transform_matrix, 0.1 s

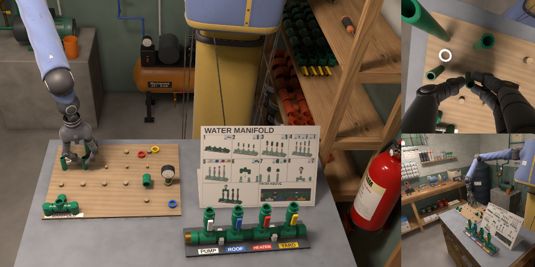R 636 -519 886, -2 5 -100, -34 94 5, 10, tips 0 -16 176, 15 16 178, -15 16 178. Base. Camera 1747 -44 2092, -73 -3 -68, -8 100 5
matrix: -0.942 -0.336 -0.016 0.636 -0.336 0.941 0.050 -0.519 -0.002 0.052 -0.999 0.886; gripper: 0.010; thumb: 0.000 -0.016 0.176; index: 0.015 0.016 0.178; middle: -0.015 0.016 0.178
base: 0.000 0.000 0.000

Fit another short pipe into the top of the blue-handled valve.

gripper: 0.000; thumb: 0.000 -0.007 0.172; index: 0.015 0.009 0.176; middle: -0.015 0.008 0.176
